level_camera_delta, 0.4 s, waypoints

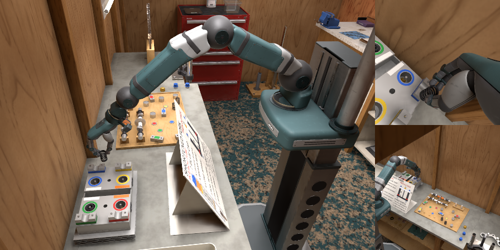R -297 674 770, 0 100 0, -98 0 -18, 18, tips 15 29 124, 24 61 125, 7 62 125. Base. Camera 846, 1 58 81, 100 -2 0

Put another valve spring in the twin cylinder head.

R476530443500492500485t501512497i499493498m500496499 B500500500
